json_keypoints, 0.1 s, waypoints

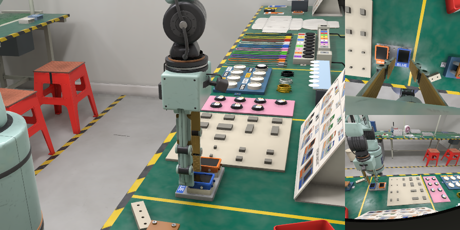R 124 -505 861, 0 0 -100, -100 0 0, 56. Camera -788 -753 1371, 89 28 -37, 28 -96 -4
{"arm": {"points": [124.3, -504.4, 981.4, 162.4, -504.8, 861.4, 86.4, -504.8, 861.3]}}

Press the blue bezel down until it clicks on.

{"arm": {"points": [123.4, -512.2, 987.0, 161.7, -512.0, 867.1, 85.7, -511.8, 867.0]}}
